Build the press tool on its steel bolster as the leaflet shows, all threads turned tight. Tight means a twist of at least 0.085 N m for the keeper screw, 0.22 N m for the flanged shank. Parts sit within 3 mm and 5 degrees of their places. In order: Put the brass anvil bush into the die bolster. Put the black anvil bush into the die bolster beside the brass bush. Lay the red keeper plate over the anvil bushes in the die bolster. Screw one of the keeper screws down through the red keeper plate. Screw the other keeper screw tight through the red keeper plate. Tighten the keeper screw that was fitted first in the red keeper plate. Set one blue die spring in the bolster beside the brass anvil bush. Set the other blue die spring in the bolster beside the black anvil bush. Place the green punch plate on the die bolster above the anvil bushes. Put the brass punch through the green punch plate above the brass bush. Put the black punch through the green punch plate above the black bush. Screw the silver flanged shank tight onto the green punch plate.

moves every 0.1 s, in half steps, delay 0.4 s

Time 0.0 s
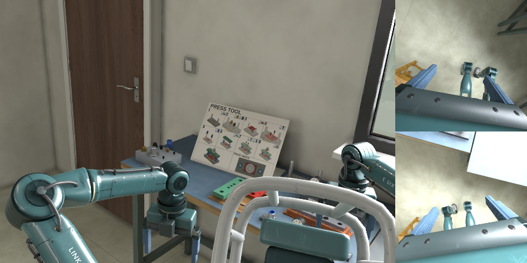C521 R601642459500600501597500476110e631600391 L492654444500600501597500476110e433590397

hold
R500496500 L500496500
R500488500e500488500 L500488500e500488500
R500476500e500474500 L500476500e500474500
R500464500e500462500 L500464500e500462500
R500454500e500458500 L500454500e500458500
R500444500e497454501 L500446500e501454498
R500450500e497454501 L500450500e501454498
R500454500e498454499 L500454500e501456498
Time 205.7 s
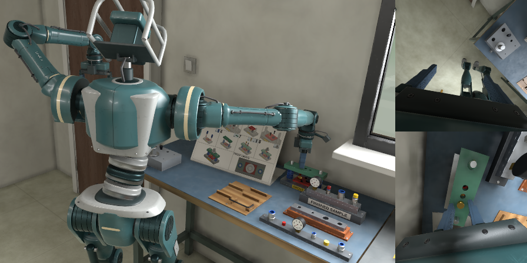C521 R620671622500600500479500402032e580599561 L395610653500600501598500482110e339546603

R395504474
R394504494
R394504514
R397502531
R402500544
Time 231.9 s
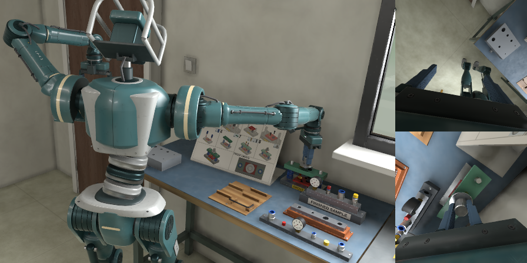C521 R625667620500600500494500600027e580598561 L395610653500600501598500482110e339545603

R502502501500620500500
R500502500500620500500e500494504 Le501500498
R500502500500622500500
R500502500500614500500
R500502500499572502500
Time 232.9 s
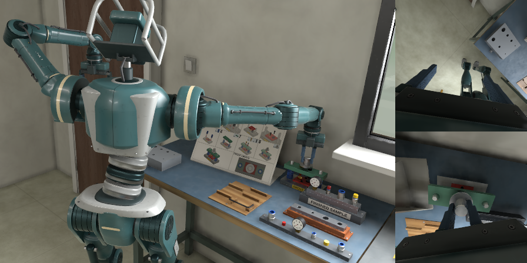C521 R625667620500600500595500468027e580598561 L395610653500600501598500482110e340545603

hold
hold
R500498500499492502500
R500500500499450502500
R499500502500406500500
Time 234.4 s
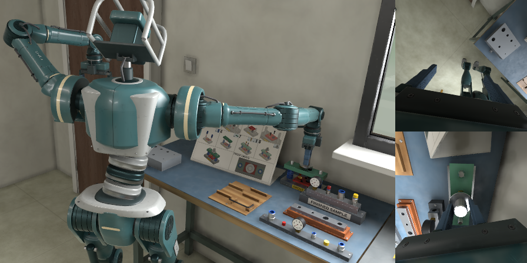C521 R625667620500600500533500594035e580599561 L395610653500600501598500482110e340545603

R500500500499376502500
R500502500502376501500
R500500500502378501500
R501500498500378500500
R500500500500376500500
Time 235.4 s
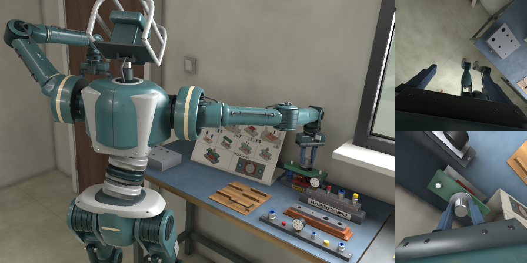C521 R625667620500600500405500469035e580599561 L395610653500600501598500482110e340545602

R500500500500376500500
R500500500500376500500
R500500500499376502500
R501500498499384502500
R500500500502426501500
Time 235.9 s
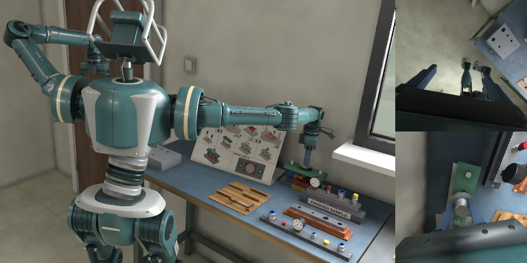C521 R625667620500600500486500401035e580599561 L395610653500600501598500482110e339545603

R500500500502472501500
R500500500500496500500
hold
R500500500500500500493
hold
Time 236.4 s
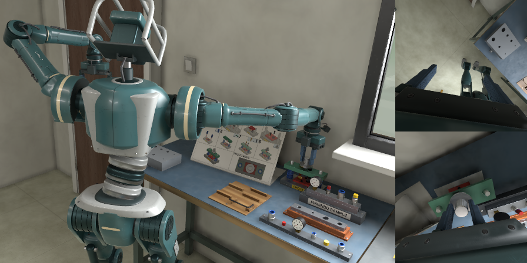C521 R625667620500600500568500426035e580599561 L395610653500600501598500482110e339545603

hold
R499500502500500500493
hold
hold
R500500500500508500500e502494501
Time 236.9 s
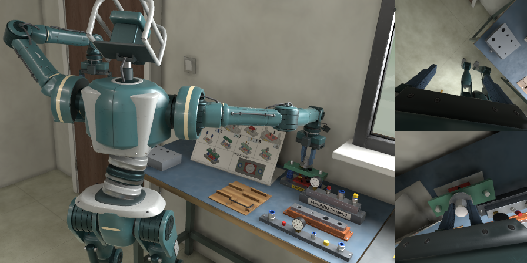C521 R625667620500600500568500427028e580599561 L395610653500600501598500482110e339545603

R500500500500550500500e502490501
R499500502498596499500
R499500502498618499500
R499500502498622499500
R499500502498624499500
R499500502498624499500
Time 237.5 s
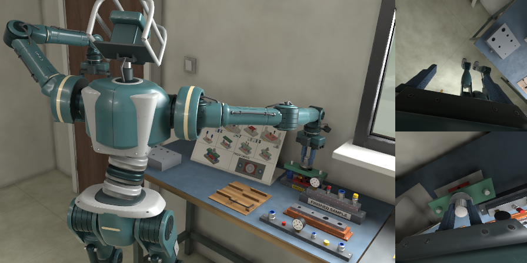C521 R625667620500600500557500418027e580598561 L395610653500600501598500482110e339546603

R499500502499624497500
R499500502499624497500
R499500502498624499500
R499500502498622499500
R499500502498622499500
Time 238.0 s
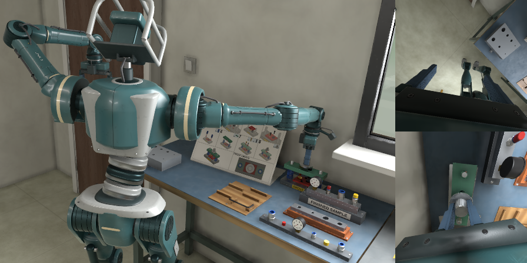C521 R625667620499600500453500412027e580599561 L395610653500600501598500482110e339546603

R499500502500624500500e502494501
R499500502500624500500
R499500502498624499500
R499500502498624499500
R499500502500624500500
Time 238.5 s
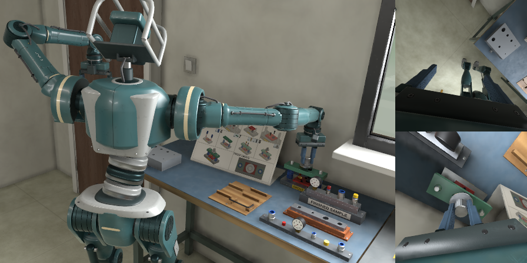C521 R625667619500600500400500502027e580599561 L395610653500600501598500482110e339546603

R501500503500624500500
R502500501500624500500
R502500501500624500500
R500500500500624500500e502496501
R500500500500624500500
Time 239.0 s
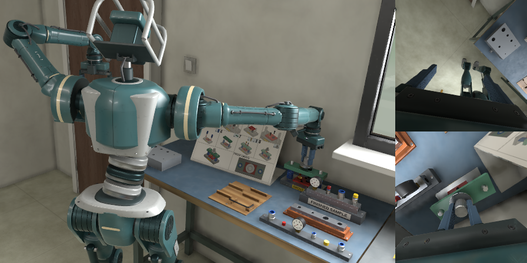C521 R625668620500600500459500591027e580598561 L395610653500600501598500482110e339545603

R500500500500624500500
R500500500500624500500
R500500500500624500500
R500500500500624500500
R500500500500616500500
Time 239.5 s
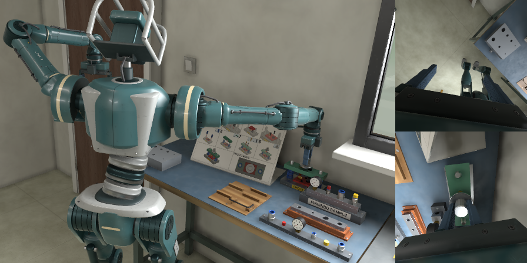C521 R625668620500600500564500577027e580598561 L395610653500600501598500482110e339545603

R500500500500574500500
hold
hold
hold
R500500500500500500510
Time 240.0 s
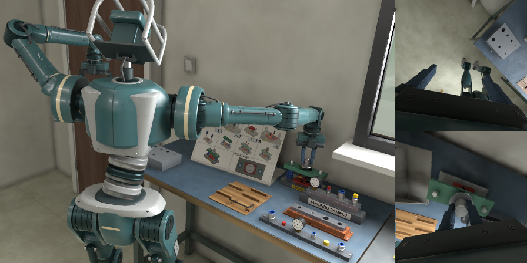C521 R625668620500600500598500479027e580599561 L395610653500600501598500482110e339545603

R500500500500500500508
hold
hold
R500500500499474502500
R500500500499426502500
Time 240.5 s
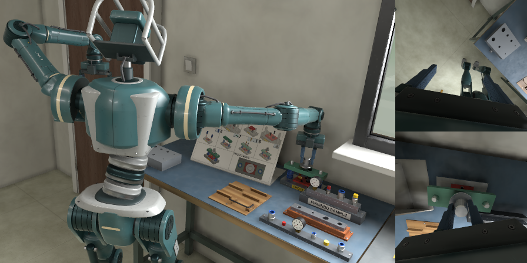C521 R625668620500600500594500467035e580599561 L395610653500600501598500482110e339545603

R500500500500390500500
R500500500500378500500
R500500500500378500500
R500500500500378500500
R500500500502376501500
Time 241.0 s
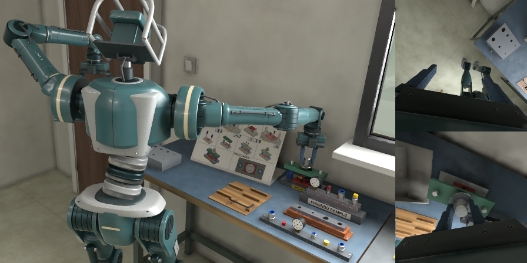C521 R625668620500600500600500500035e580599561 L395610653500600501598500482110e339545603

R500500500502376501500
R500500500500376500500
R500500500500376500500
R500500500500376500500e502494501
R500500500500376500500
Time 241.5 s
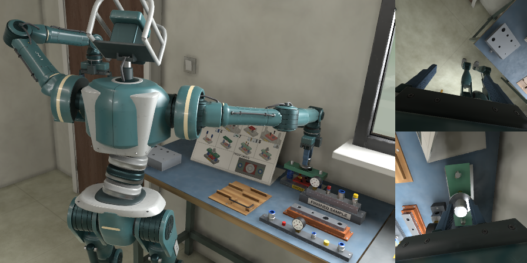C521 R625668620500600500544500590035e580599561 L395610653500600501598500482110e339545603

R500500500500376500500
R500502500499376502500
R500500500501378503500
R500500500502378501500
R501500498502376501500
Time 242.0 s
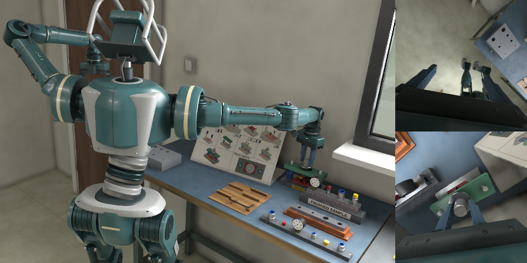C521 R625668620500600500439500579035e580599561 L395610653500600501598500482110e339545603

R500500500500376500500
R500500500500376500500
R499500502500376500500
R500500500500376500500e502494501
R500500500500376500500
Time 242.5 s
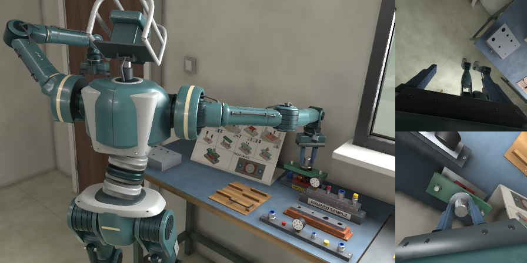C521 R625668620500600500402500480035e580600561 L395610653500600501598500482110e339545603

R500498500501378503500
R500500500499378502500
R500502500500376500500
R500500500500376500500
R500500500500404500500
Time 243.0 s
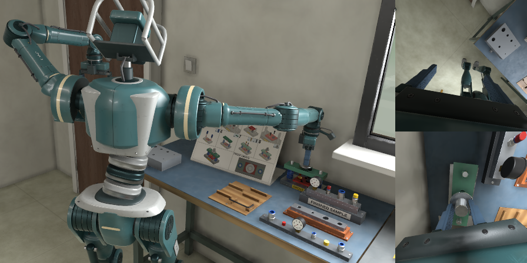C521 R625668620501600500475500403035e580599561 L395610653500600501598500482110e339545603

R500500500500450500500
hold
hold
hold
R500500500500500500493
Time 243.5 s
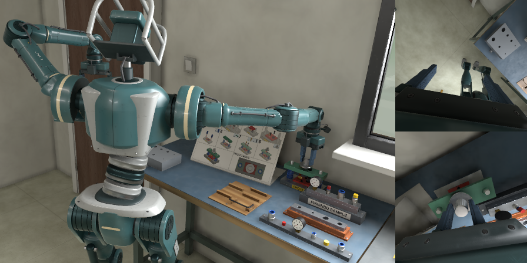C521 R625668620500600500566500425035e580600561 L395610653500600501598500482110e339545603

hold
R500500500500500500493
R500500500500500500493
hold
R499500502500500500493
R499500502500528500504
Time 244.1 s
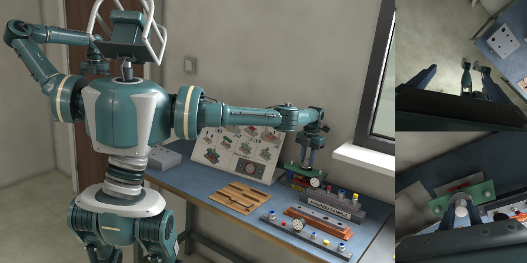C521 R625668620500600500568500427028e580600561 L395610653500600501598500482110e339545603

R499500502500574500500
R499500502500610500500
R499500502500622500500
R499500502500624500500e500494500
R499500502500622500500
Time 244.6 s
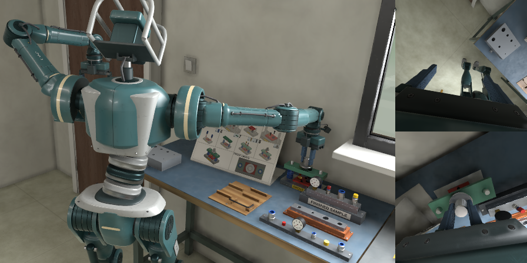C521 R625668620500600500557500418028e580600561 L395610653500600501598500482110e339545603

R499500502500622500500
R499500502498624499500
R499500502498624499500
R499500502498624499500
R499500502499624497500
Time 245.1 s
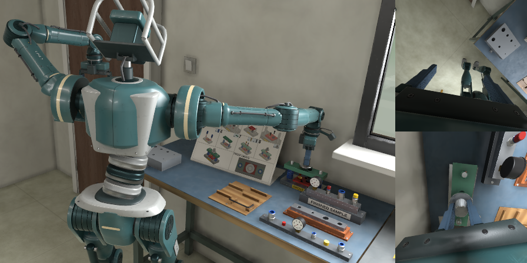C521 R625668619500600500454500411028e580599561 L395610653500600501598500482110e339545603

R499500502499624497500
R499500502500624500500
R499500502500624500500e503494504
R499500502498624499500
R501500503498624499500
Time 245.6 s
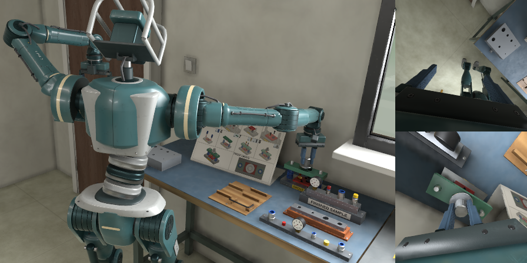C521 R625668619500600500400500503028e580600561 L395610653500600501598500482110e339545603

R501500503498624499500
R500500500499622497500
R500500500499622497500
R500500500500624500500
R502500501498624499500
